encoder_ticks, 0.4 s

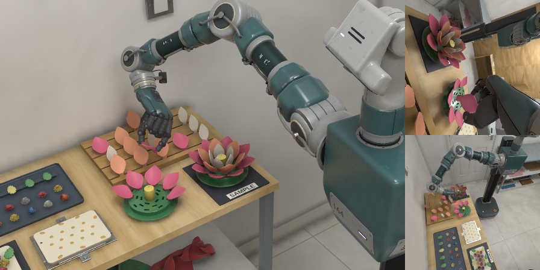R joints -9 111 -43 65 -5 95 -7, 309 -564 129, 49 30 -82, -50 87 2, 27, tips 15 18 124, 15 75 126, 6 45 64, -10 42 57, -22 41 52. Torso joints 663. Base. Camera 659 681 1035, -30 -76 -57, -91 40 -5
1945,3316,1559,2784,1988,3125,1966,27,15,18,124,15,75,126,6,45,64,-10,42,57,-22,41,52,663,0,0,2048

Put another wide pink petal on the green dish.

1729,3320,1880,2822,1772,3241,1813,11,15,26,123,16,67,125,6,45,64,-10,41,58,-22,41,52,663,0,0,2048
